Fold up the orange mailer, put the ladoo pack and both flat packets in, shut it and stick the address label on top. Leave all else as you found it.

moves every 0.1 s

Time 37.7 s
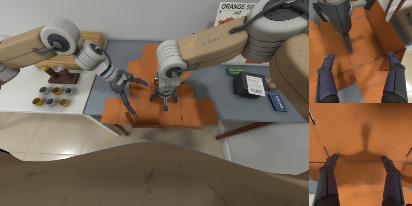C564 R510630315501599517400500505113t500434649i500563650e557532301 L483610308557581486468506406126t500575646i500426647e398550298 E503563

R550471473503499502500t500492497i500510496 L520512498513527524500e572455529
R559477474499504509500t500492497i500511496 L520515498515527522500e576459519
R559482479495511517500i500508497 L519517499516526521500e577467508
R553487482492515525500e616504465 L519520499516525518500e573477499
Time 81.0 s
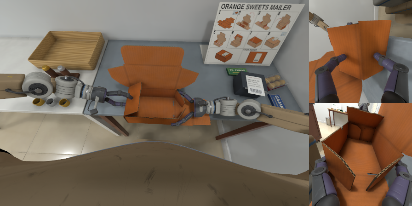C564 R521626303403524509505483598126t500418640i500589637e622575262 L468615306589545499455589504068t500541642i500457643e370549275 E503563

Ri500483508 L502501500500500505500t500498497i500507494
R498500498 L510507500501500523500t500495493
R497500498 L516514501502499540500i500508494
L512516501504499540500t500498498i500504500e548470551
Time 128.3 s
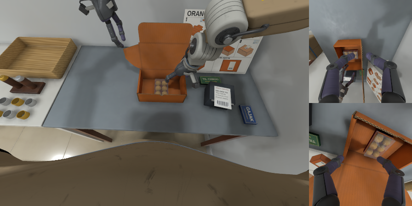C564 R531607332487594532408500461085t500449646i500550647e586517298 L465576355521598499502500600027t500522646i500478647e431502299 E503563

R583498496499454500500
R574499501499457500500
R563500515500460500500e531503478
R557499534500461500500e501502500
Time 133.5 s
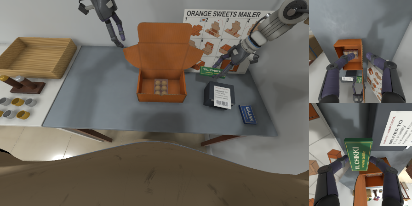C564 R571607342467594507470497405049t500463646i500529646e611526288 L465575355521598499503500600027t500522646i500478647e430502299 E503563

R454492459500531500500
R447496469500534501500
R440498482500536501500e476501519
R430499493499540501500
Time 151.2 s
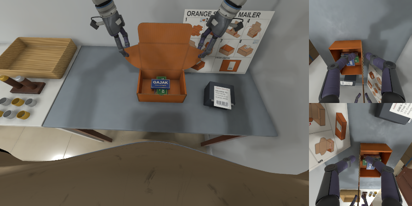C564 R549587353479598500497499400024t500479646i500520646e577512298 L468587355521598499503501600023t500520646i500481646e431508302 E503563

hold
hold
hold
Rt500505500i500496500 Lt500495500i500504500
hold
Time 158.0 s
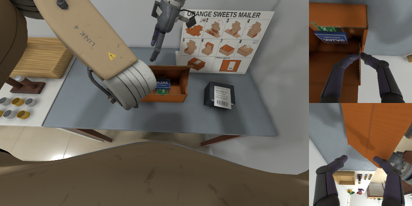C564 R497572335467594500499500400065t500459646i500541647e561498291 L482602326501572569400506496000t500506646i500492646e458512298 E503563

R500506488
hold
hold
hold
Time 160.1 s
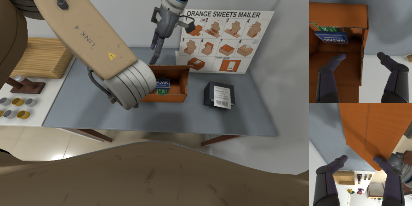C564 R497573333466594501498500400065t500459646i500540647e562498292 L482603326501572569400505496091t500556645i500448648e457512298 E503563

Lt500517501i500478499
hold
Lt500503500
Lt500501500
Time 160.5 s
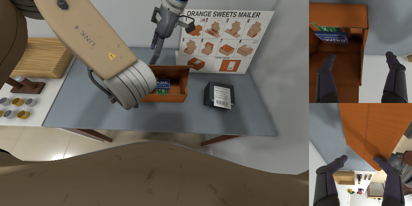C564 R497573333466594501498500400065t500459646i500540647e562498292 L482603326501572569400505496126t500574646i500426647e457512298 E503563

Ri500502500
hold
L500498498
L500497497
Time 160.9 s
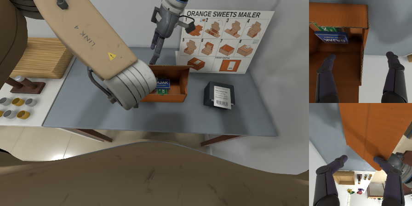C564 R497573333466594501498500400065t500459646i500541647e562498292 L482602326501572569400506496126t500574646i500426647e457512298 E503563

L499496496499500500500
L499494495497499500500e494492499
L499491492495499500500e491484497
L500486487492499500500e484480498
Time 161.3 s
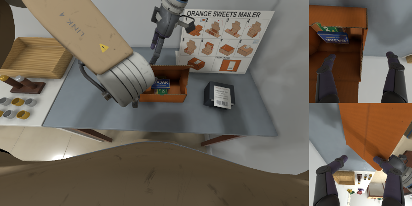C564 R497573333466594501498500400066t500459646i500541647e562498292 L481600323500576565400505495126t500574646i500426647e455508297 E503563

L491482488487496496500e459481505
L472479495482490487500
L461480501478485480500
R498499499 L460484502477483478500
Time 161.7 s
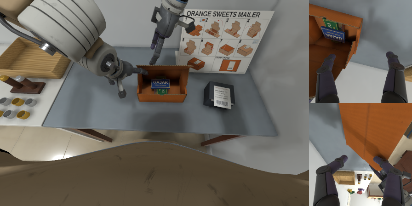C564 R497573333466594501498500400066t500459646i500541647e563498292 L471592321509589544405522476126t500574646i500426647e426501298 E503563

L467490502476482478500
L477496504476482479500
Ri500504500 L485503507477483479500
Ri500504500 L489512511477482478500
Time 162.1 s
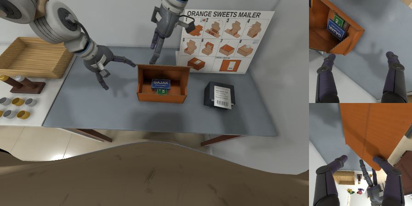C564 R497573333466594501498500400064t500459646i500540646e563498292 L463592322528594520422534447126t500574646i500427647e394511293 E503563

Ri500504500 L490518514477482478500
Ri500504500 L491521516477482478500
L493522518477481478500
L495521518478481479500
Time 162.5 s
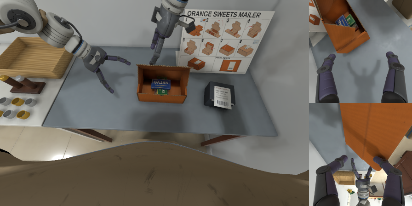C564 R497573333466594501498500400065t500459646i500541646e563498292 L459600329555584500452531418126t500574646i500427647e383527290 E503563

L496519517478482479500
L498516514478483479500
L503512512478483479500
L509509511478482479500
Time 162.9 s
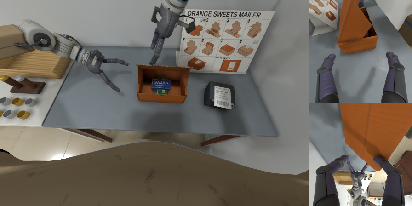C564 R497573333466594501498500400066t500459646i500541646e563498292 L460607336581558493486508401126t500574646i500426647e383542289 E503563

Ri500503501 L515508510478482478500
L519507509478481477500
L517504506482484482500
L509501502490491490500
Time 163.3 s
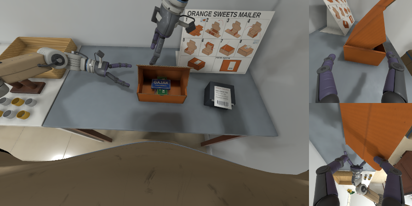C564 R497573333466594501498500400066t500459646i500542647e563498292 L466610340595532501508480402126t500574646i500426647e385558287 E503563

hold
Ri500502500 L502498499
hold
L508500499501501501500
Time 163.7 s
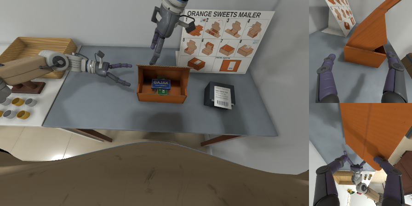C564 R497573333466594501498500400066t500459646i500542647e563498292 L466610341595531502509479403126t500574646i500426647e385560286 E503563

R502499497500501500500 L522504499501503501500
L531506498501504501500
R503499497500502500500i500502499 L529506497e518504511
R502499496i500501499 L520504496500500500500e511503506
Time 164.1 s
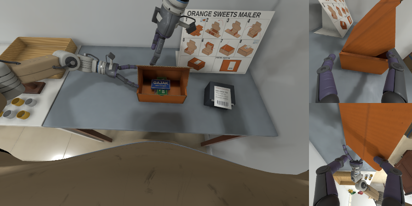C564 R497573332466594501496500400066t500459646i500541647e564498292 L477613340595531498505480402126t500574646i500426647e391562290 E503563

R501499496500502501500 L515503496
R501503494 L512502496
R501511487 L511502497
R500519484 L508500498
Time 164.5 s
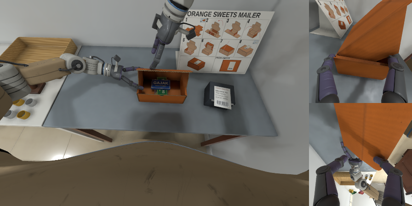C564 R497577329466594502494500400065t500459646i500541646e566499292 L482615339595531498505480402126t500575646i500426647e394564291 E503563

R500522487i500502501e502508504 L504499499
R501525491i500503501e500510505
R502525496e498514507
R502525501 L501496500
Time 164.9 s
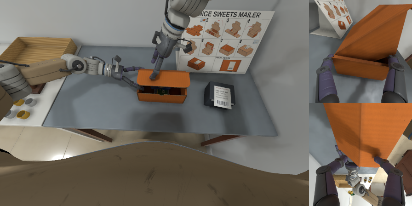C564 R497586327465594501494499400067t500459646i500543646e568502295 L482615339595531499505481402126t500575646i500424646e394564291 E503563

R502523505500500499500i500501501 Li500502501
R502521508498500500500 Lt500499500
R502520509495500500500 Li500503501
R502518509494500500500i500498501 Li500503502
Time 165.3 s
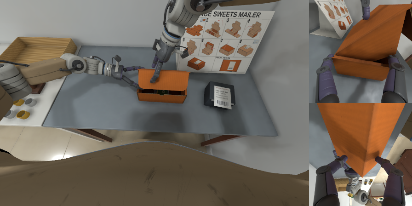C564 R497594329465594496495494400070t500459646i500545646e565509297 L483615340595531499505481402126t500575646i500424646e394564291 E503563

R502514508496500500500i500496501 Li500504502
R502509506i500495501
R502504503500500500500i500493501
R502501501t500506500i500490500
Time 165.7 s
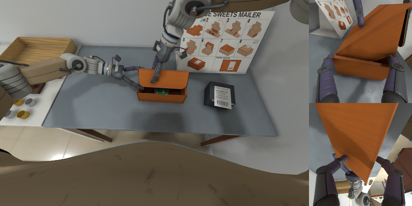C564 R497598332465593491495489401070t500459646i500546647e562513298 L482614340595531499505480402126t500575646i500425646e394564291 E503563

Li500505501
Rt500506499i500492499 Li500505502
hold
hold
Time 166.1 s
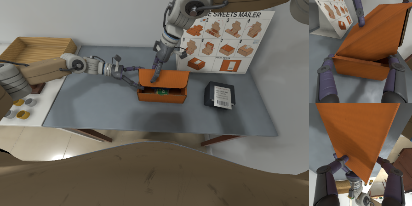C564 R497598332465593492495489401066t500461646i500544646e562513298 L482614340595531498505480402126t500575646i500425647e394564291 E503563

Lt500499501
Rt500503500i500495500 L500498499500501501500
R502500500500501500500t500501500i500498500 L497498500500508505500i500505501
Rt500499500i500501500 L495498501500515508500t500498501
R502501500501501500500 L494497501500518510500
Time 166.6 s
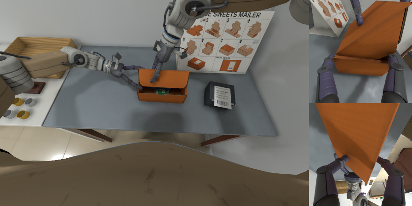C564 R498598332465593492494489401069t500461646i500547646e562513299 L481615340592536488495480402126t500574646i500428647e399559296 E503563

R502503498503501500500 L493497501501516509500i500502501
R501507495508500499500 L495497500501509506500t500501500
R501510491514500499500 Lt500501499i500500501
R500512490516500499500t500503500i500494501 L500498498500501501500i500498499
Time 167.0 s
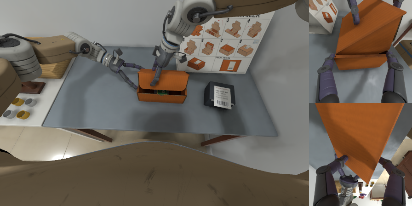C564 R497600331466594499494497400073t500460646i500549646e565513298 L478614340586544475483480404126t500574647i500429647e408553302 E503563

R500512491515500499500t500506500i500488501 L501498498
R501512492513500499500
R501510492510500499500 Li500499500
R500509492507500499500i500492500 Li500499500
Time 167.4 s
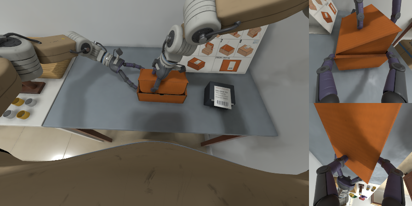C564 R497606328467592520494519402069t500460646i500546647e566513299 L478614340586544475482480404126t500574646i500427647e409553302 E503563

R500508493
R501507494498500500500
R501505495494500501500i500494499 L499497499
R501504496487500501500 L492492501
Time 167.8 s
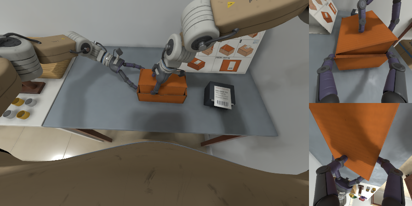C564 R497608326467592520494519402069t500459646i500545647e566514299 L478614340586544475482480404126t500574646i500426647e409553302 E503563

R501503497481500501500t500508499i500493499 L484487503
R501503497480500501500t500507499i500496500 L479484504
R501504498482500501500i500498500 L479483504
R501504498486500501500t500505500 L480484504
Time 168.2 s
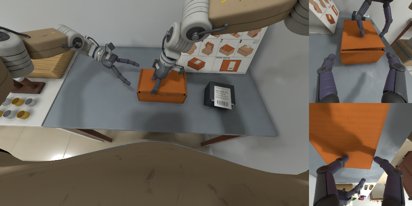C564 R497610325466594496493493400062t500463645i500541646e565519300 L470609342586544475482480404126t500574646i500426647e405548302 E503563

R501503499490500501500t500494501i500501501 L481484504
Rt500492501i500501500 L480484504
Rt500491500i500501500 L481484504
R502497499t500491500 L489490502
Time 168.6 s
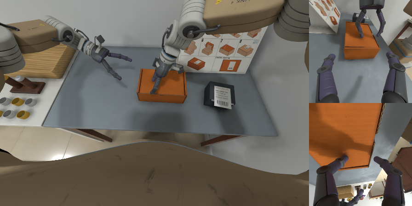C564 R497610325465593488493485401065t500460646i500542647e564521301 L461603345586544475482480404126t500574646i500426647e404544302 E503563

R502491500
R504481500
R506475500t500502500
R505482499t500504500
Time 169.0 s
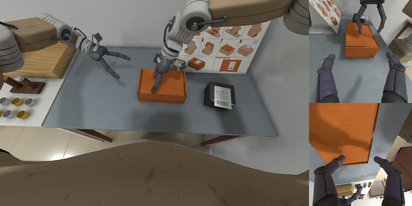C564 R498604325465593488493485401072t500453646i500542647e565517300 L460602346586544475482480404126t500574646i500426647e404544302 E503563

hold
hold
hold
hold
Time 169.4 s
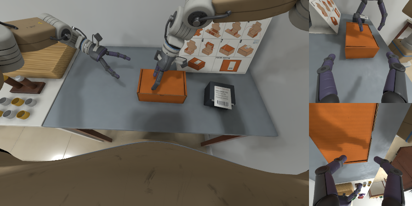C564 R499603325465593488493484401069t500457646i500542647e566516299 L460602345586544475482480404126t500574646i500426647e404544302 E503563

hold
R502498499 L502498497
L503497497
hold
R501499498
hold
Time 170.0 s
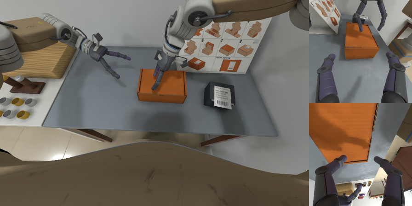C564 R499603325465593488493485401069t500457646i500542647e566516299 L461602345586544475482480404126t500574646i500426647e404544302 E503563

hold
B499502500
B495508500
B489519500
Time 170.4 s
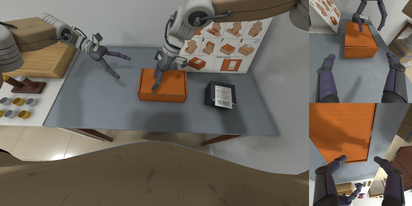C564 R498603325465593488493484401069t500457646i500542647e566516299 L460602345586544475482480404126t500574646i500426647e404544302 E503563

B483530500
B478538500
B475543500
B474545500
